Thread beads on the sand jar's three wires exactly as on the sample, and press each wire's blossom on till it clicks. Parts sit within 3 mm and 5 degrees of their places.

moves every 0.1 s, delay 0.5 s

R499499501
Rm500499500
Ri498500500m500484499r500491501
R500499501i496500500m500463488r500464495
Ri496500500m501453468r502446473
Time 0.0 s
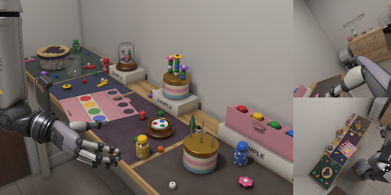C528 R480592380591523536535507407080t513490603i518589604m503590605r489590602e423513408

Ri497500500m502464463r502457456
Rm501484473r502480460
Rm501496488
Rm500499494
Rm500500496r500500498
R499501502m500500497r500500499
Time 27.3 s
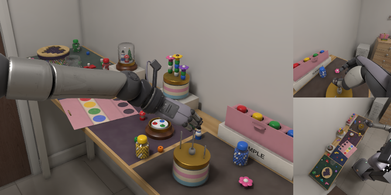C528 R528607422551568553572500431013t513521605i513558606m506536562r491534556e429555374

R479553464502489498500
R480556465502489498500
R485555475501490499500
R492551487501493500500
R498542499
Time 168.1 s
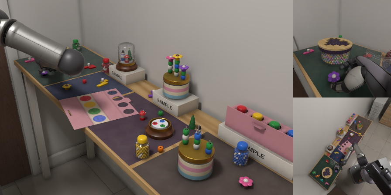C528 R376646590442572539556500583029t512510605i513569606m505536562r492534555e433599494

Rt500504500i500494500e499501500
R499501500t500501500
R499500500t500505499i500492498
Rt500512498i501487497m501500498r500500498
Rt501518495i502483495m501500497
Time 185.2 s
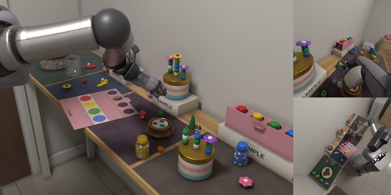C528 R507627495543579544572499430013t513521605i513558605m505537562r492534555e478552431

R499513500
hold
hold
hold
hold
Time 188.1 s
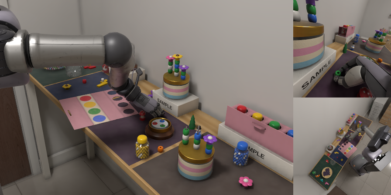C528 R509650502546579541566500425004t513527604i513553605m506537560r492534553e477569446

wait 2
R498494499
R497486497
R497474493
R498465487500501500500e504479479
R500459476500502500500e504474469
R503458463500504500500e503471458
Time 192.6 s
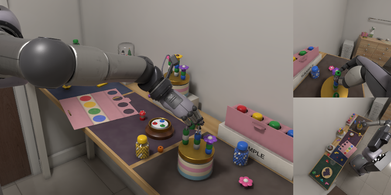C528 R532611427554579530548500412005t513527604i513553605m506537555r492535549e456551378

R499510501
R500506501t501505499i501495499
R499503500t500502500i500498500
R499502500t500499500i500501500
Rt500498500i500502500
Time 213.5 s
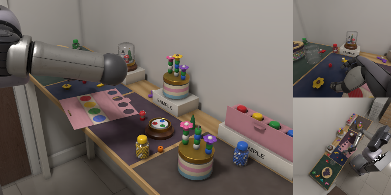C528 R421635545454569556577500564030t512510605i512569605m505536563r492534555e471587452

hold
hold
hold
hold
hold
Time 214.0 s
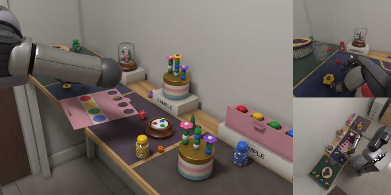C528 R416640549452569555575500566030t512510605i512569605m505536563r492534555e469590456

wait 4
R496504503
R492508507
R488513512
R486516514
R487517514
R488515512
R491511509
R495507506t500505500i500496500
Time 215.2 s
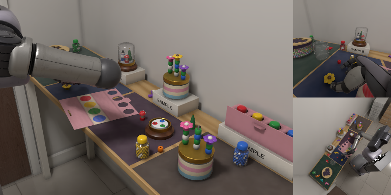C528 R415641549452569554575500566030t512510605i512569605m505536563r492534555e468591457

R497504503t500506500i500495500
R499503501i500495500
Rt500504500i500495500
Rt500504500i500496500
R500501500t500504500i500496500
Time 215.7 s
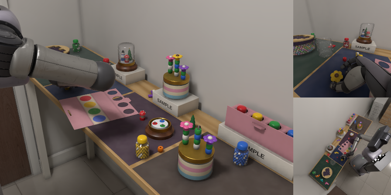C528 R411647554452569555575500566030t512510605i512569605m505536563r492534555e463595462

Rt500504499
Rt500510498i501490498m500500498r500500498
Rt501516496i502484496m500500497
Rt501516496i502484496r500500497
Rt501517496i502483496m500500497
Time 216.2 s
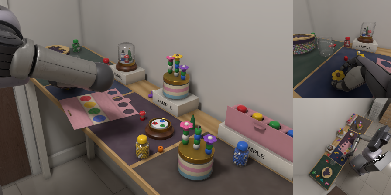C528 R410648555452569555575500566020t513516605i513562605m505536563r492534555e462596463

R500499500m500500497r500500498
R503495496r500500498
R508489491m500500497r500500498
R518483484500502500500
R527480478500505500500m500500497r500500498e519487474
R540479472500510500500e522487464
R550479467500514500500e522488457
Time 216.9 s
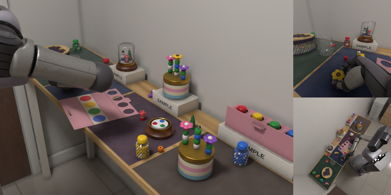C528 R410648555452569555575500566018t513518604i513561605m505536558r492534551e462596462

R558479464500518500500m500501499r500501499
R562480462500521500500
R563481461500523500500
R562482460500524500500m500501499r499501499
R560482458500525500500e508488452
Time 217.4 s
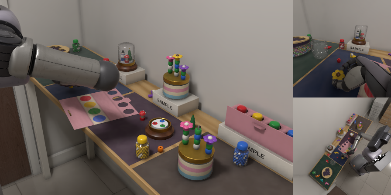C528 R418643549454569556578500563018t513518604i513561605m505536554r492534549e468592456

R558483456500526499500e504491454
R555483454500527499500
R552483453500527499500
R548484453500527500500
R546484452500527500500
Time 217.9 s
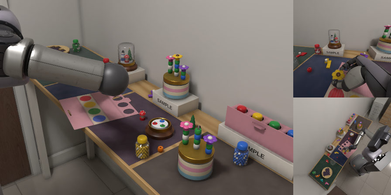C528 R445635534473569568593500536019t513518604i513561605m505538553r491535548e476586434

R544484451500527500500e495490464
R542483450500527500500e493492464
R541484450500527500500e492492466
R539484449500527500500e491491467
R538484448500527499500e490490469
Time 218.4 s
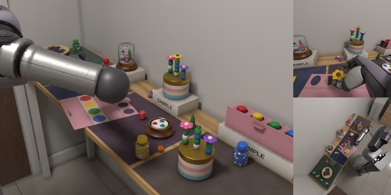C528 R465629518496569573600500505019t513518604i513561605m505538552r491536547e477582421

R536484447499527499500e490489469
R535484445499527499500e488490470
R534484444499527500500e487489470
R533483442500527500500e484491468
R532483440500527500500e483489469
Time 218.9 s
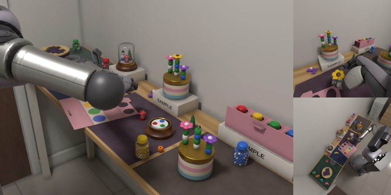C528 R483623499522568570595501470019t513518604i513561605m505538552r491536547e474579407

R531483437500527500500e480490467
R529483435500526500500
R526483432500525500500
R524483431500525500500
R523483431500523500500
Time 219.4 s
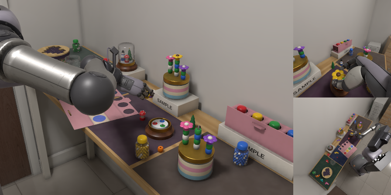C528 R500616475547569556576500435019t513518604i513561605m505538552r491536547e468574392

R523484434499521500500
R521487440499518500500
R520490449499515500500
R520495462500510499500
R519500475500506499500
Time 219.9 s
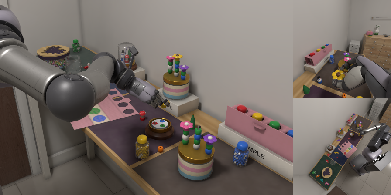C528 R511610451561569539553501415019t513518604i513561605m505538552r491536547e461570382

R516503486
R512504495
R507503499
hold
R501500502
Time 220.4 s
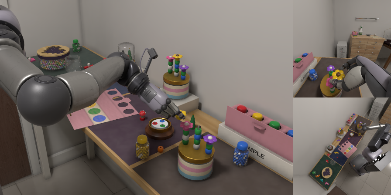C528 R521606427569569523531500405019t513518604i513561605m505538552r491536547e452567373

hold
hold
hold
hold
hold
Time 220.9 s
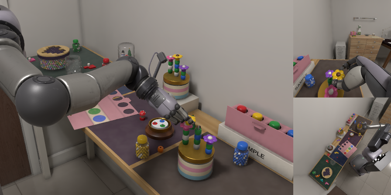C528 R525607425570568522530500404019t513518604i513561605m505538552r491536547e453567373

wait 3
R507501504500501500500
R515502506
R519503507
R518503507
R513503505
R507504504
R503505502
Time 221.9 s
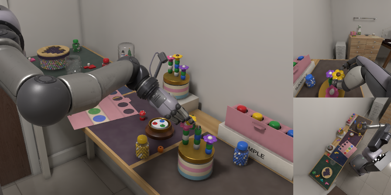C528 R526607425570568521529500404019t513518604i513561605m505538552r491536547e453567374

R500506501
R500507501
R499507501
hold
R499503501t501513497i502487497
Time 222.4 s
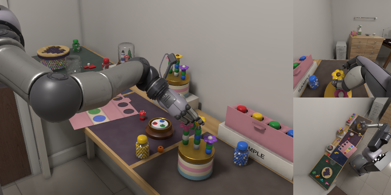C528 R532609427570568521529500404019t513518604i513561605m505538552r491536547e457568378

R499502501t500504499i500495499
R500502501t500499500i500501500
Rt500498500i500502500
Rt500497500i500503500
Rt500496500i500504500
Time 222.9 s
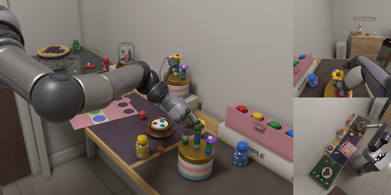C528 R532611428570568521529500404019t513518604i513561605m505538552r491536547e458568378

Rt500495500i500504500m500499504r500499504
Rt500497500m500498506r501498505
Ri500501500m500499507r501498505
R499498500m500500505r500499504
R499494500m500500504r500500503
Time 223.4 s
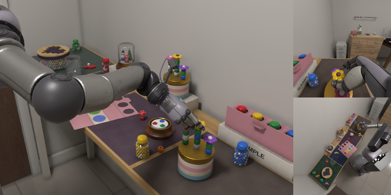C528 R532612428570568521529500404024t512514604i513565605m505538552r491536547e458568378

R499490500
R499488501r500500502
R499489501r500500501
R499492501
R499494501t500504500i500496500
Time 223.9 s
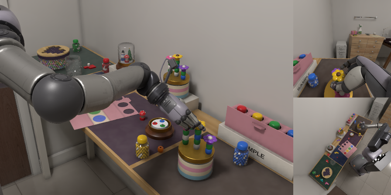C528 R532612427570568521529500404028t512511604i513567605m505537561r492533554e458568378

R499497501t500512500i500488500
R499499501t500512500i500488500
Rt500511500i500488500e500503501
R500501501t500509500i500495500
R500502501t500503500i500495500
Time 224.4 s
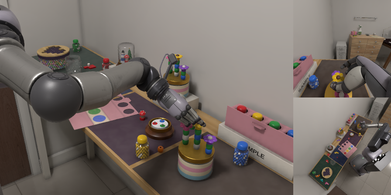C528 R532609427570568521529500404027t512512604i513567605m505536562r492533555e457567378

Rt500503500i500496500
R499503501t501502499i501496499
R499504501t501508497i502491497m500500499r500501498
R499507500t500502499i500497499m500500501r500501500
R499508500t501506498i501494498m500500499r500500499
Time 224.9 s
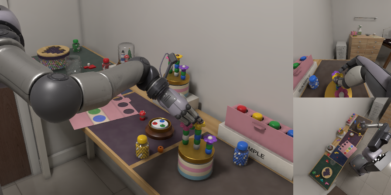C528 R532609427570568521529500404006t512526605i513553605m505536562r492533555e457568378

R499509500t501510497i502490497m500500497r500500498
R499509501t500509497i501492497m500500497
R500509501t499504499i500496499m500500497r500500498
R500508502t499505499i500495498m500500497r500500498
R500508502500500502500t500506498i501494497r500500498
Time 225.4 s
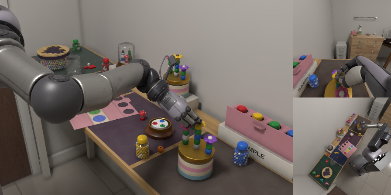C528 R532610427570568521529500404000t513532603i514545604m505536562r492534555e457569378

R500508502t499505498m500500497r500500498
Rt499502499i500496499r500500498
Ri499497499m500500498r500500498
R500506502t499503499i500495498m500500498
R500501502t498500500i499499499m500500501r500500501
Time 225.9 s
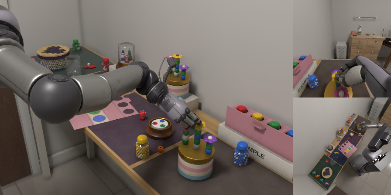C528 R532611427571567521528500404000t515534603i515545604m505537557r492534551e457569378

R499495502t498495501i499505501m500500502r500500504
R495490500t498491502i498509502m500500506r500500506
R490485498t498491502i498509502m500501504
R481478496m500500504r500500503
R474474494t500496500i500504500m500500502
R469472493t500489500i500510500m500500502
R468473492t500481500i500518500m500500502
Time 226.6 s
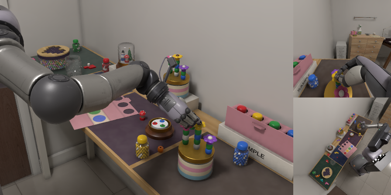C528 R532611427570568521529500404000t514532603i514547604m505536556r492534551e457568378

R470476493t500483500i500517500
R475480494
R481486496
R487490498t500498500
hold
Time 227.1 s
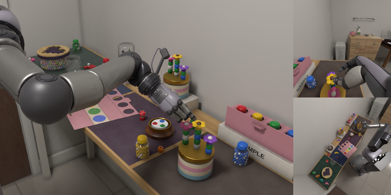C528 R524602425570569521528500404016t513519605i513560606m505537561r492534555e451566372

hold
hold
hold
hold
hold
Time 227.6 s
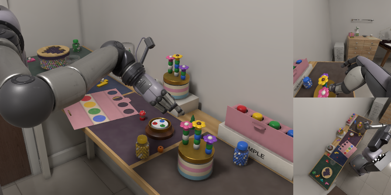C528 R516596423570568521529500404038t513505605i513574606m505537562r492534555e446565369

hold
hold
hold
hold
hold
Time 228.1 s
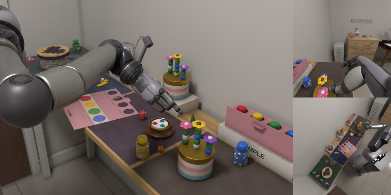C528 R515596423570569521529500404038t513504605i513574606m505537562r492534555e446565369

hold
hold
hold
hold
hold
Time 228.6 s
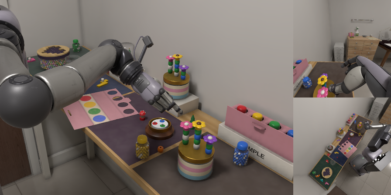C528 R515596423570569521528500404038t513504605i513574606m505537562r492534555e446565369

done
